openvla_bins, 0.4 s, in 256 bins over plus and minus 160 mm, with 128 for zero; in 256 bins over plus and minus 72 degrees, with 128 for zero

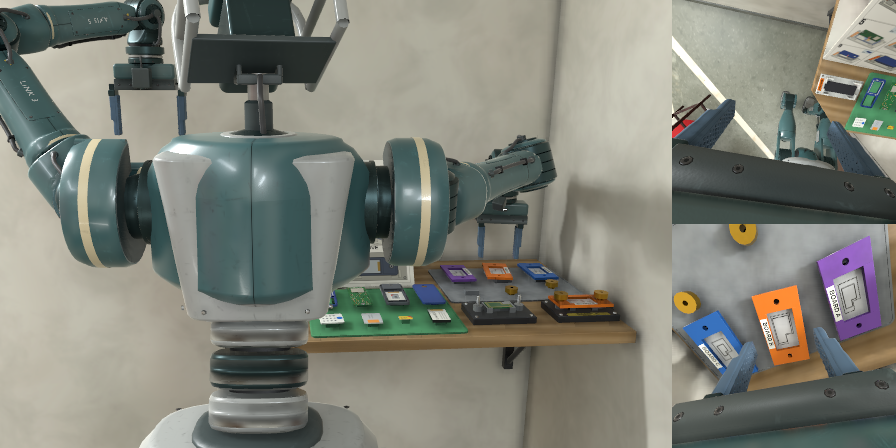R 376 66 1441, -1 97 24, -99 -4 10, 68. L -357 -183 1195, -1 97 24, 100 0 4, 110. Base. Camera 1312, 1 -97 -23

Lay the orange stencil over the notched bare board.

128 155 135 128 128 128 158 128 128 128 128 128 128 255 128 128 128
